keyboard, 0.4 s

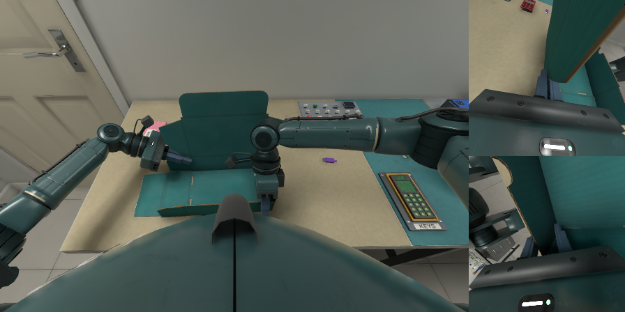R 79 500 213, 4 89 -45, 3 45 89, 31. L -141 476 359, 90 44 -1, 1 -5 -100, 2. Base. Head 0 52. Camera 536, 0 79 62, 100 0 0

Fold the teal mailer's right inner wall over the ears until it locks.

R> a7 f16 s7 x1 L> x2
